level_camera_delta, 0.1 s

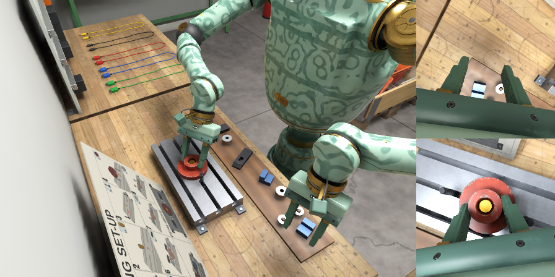R -65 614 556, -23 88 -41, -87 0 50, 47. L 178 561 300, -21 95 -23, -75 0 67, 51. Base. Camera 688, -2 69 73, 100 3 0

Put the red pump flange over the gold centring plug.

R501501500501500500512 L500500500500500500500 B500500500
